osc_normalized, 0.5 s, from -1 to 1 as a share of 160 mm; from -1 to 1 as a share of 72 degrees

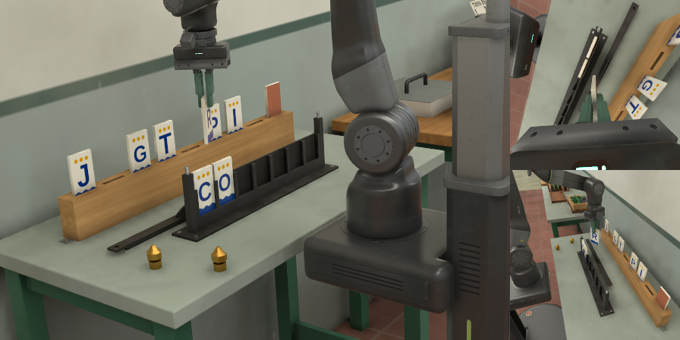R 464 39 247, 1 0 -100, 86 51 1, 7. Base. Camera -732 1320 671, 61 -73 -32, -78 -62 -7

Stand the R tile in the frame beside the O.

[-0.283, -0.242, -0.119, 0.004, 0.003, -0.376, 0.89, 0.000, 0.000, 0.000]
